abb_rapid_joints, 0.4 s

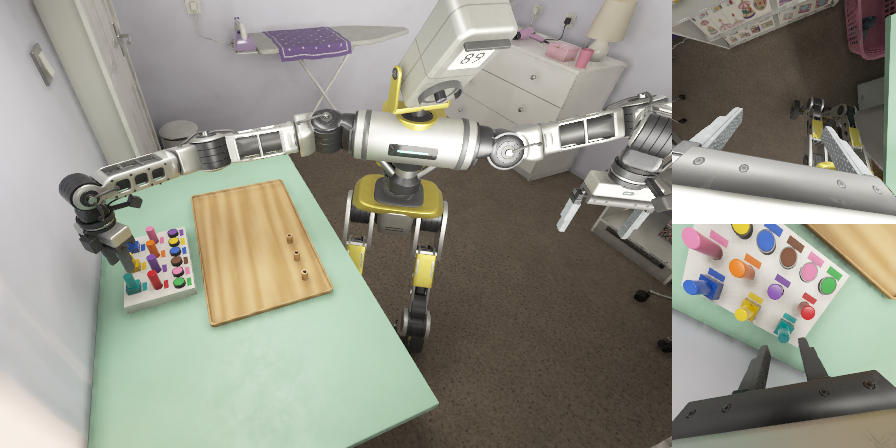R joints 73 69 -56 43 -108 97 -15, 410 -652 130, 0 0 -100, 25 97 0, 40. L joints 20 110 6 120 120 -102 31, 282 372 297, 0 0 -100, 0 -100 0, 110. Torso joints 338. Base. Camera 899 -81 781, -74 -9 -67, -15 99 3
T_ROB_R: MoveAbsJ [72.8,69.1,-55.7,42.7,-107.7,97.5,-15.0], vmax, fine, tool0;
T_ROB_R: g_MoveTo 39.6;
T_ROB_L: MoveAbsJ [20.1,110.1,5.6,120.3,120.3,-101.9,30.9], vmax, fine, tool0;
T_ROB_L: g_MoveTo 110.0;
Set_torso [338.4];
Set_base [0.0,0.0,0.0];

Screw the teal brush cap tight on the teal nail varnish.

T_ROB_R: MoveAbsJ [75.2,77.1,-53.4,59.7,-104.3,107.4,-6.1], vmax, fine, tool0;
T_ROB_R: g_MoveTo 57.2;
